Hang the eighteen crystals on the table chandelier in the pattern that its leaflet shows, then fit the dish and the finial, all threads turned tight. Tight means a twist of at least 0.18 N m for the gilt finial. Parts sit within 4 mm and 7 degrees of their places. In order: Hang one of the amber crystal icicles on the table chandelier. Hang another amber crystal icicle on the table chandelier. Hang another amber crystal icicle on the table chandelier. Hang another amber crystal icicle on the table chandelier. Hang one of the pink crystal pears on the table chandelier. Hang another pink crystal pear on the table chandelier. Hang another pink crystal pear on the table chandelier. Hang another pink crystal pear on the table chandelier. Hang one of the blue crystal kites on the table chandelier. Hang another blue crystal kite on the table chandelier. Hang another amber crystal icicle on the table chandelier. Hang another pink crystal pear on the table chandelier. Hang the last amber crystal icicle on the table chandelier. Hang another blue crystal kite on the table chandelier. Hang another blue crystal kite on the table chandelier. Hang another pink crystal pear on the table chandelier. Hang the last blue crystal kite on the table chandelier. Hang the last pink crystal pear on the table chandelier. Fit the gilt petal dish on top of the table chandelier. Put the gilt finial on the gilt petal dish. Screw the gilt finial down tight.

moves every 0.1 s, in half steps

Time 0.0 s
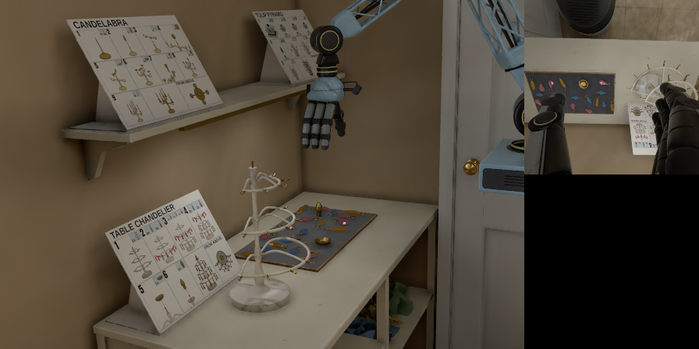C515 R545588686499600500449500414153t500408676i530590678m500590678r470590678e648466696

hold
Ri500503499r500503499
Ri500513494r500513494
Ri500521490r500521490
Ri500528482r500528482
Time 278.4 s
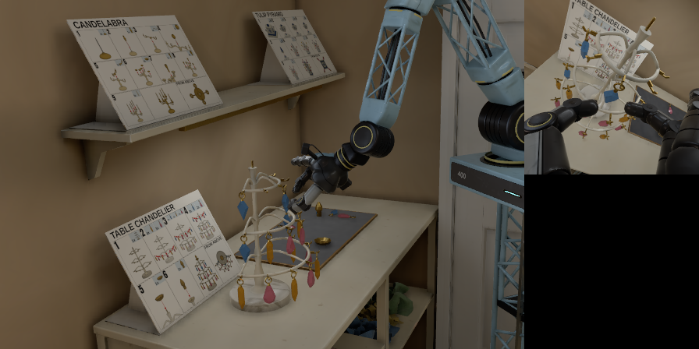C515 R515618632430560539521466592041t500467658i530625657m500531660r470623659e606472630

R513490495
R528486502499496494500
R537486515499490485500
R541496546500482473500
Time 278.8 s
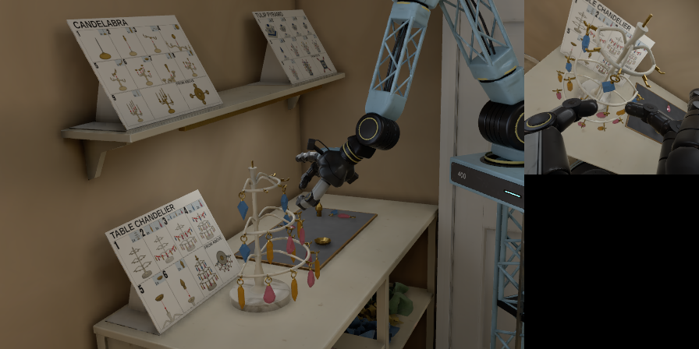C515 R521615634432564535514464592042t500466658i530625657m500531660r470623659e612468633

R538510575501474466500
R536522598502468463500
R536528607503466462500
R535530612504464464500
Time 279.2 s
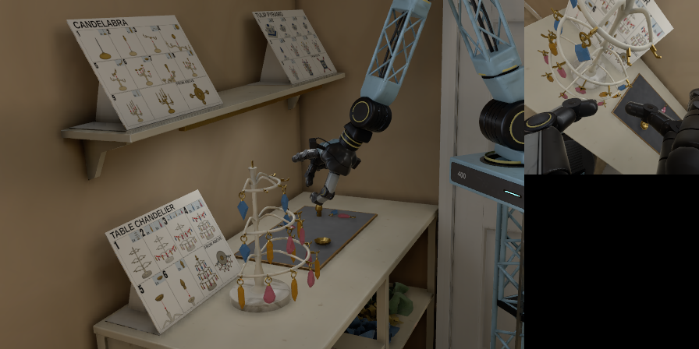C515 R529620653444580523484462591042t500466658i530625657m500531660r470623659e620464644

R534534615506464468500
R531538619507464470500
R528538618508464471500
R527538610509464473500
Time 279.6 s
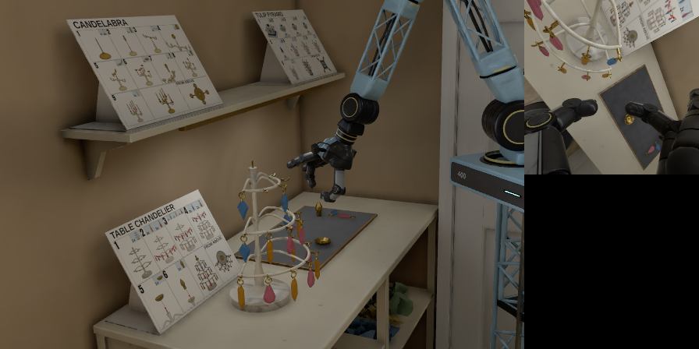C515 R535628677457589515453464580042t500466658i530625657m500531660r470623659e619464655

R524536604509466478500
R522536601510466479500
R521536599511466481500
R521538599509466482500
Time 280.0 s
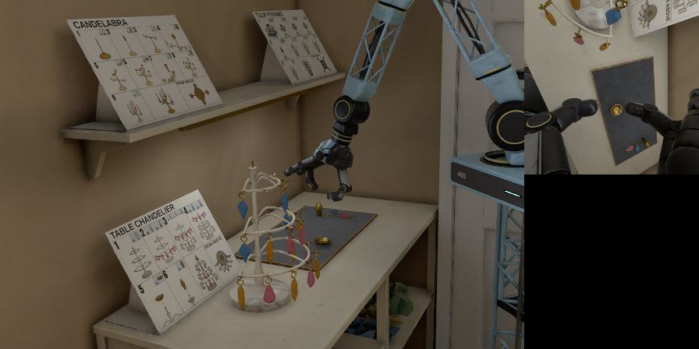C515 R540636697467594512429467563042t500466658i530625657m500531660r470623659e613468667

R521540604510464484500
R524542609512460485500
R523544612513458487500
R523544612513456486500e478538581
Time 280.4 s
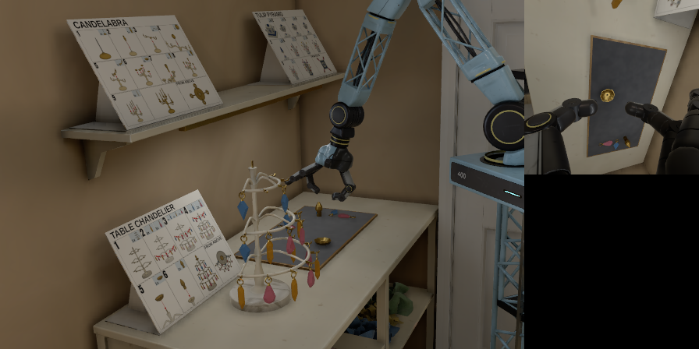C515 R545645720475596511411472537042t500466658i530625657m500531660r470623659e608474684

R524546613512456489500e484540584
R522548614512454489500e492542589
R523548612512454492500e502546596
R523548612512452494500e511548597
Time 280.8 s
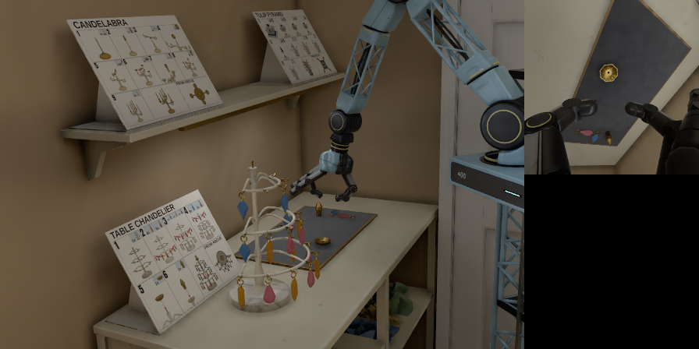C515 R550655743478597511403478503042t500466658i530625657m500531660r470623659e606483702

R525550611513452495500e519550598
R525550611513452495500
R525550611512450496500
R526550608512450496500
